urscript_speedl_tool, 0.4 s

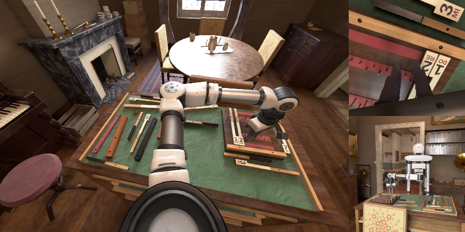R 355 494 325, 0 100 1, -93 0 -36, 21. Base. Head -1 47. Camera 580, 0 74 68, 100 0 0

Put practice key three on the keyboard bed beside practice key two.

speedl(in_tool([0.178, 0.013, -0.002, -0.01, 0.00, -1.36]), a=5)
rq_move(206)
set_base([0.000, 0.000, 0.000])
set_head([0.00, 0.00])
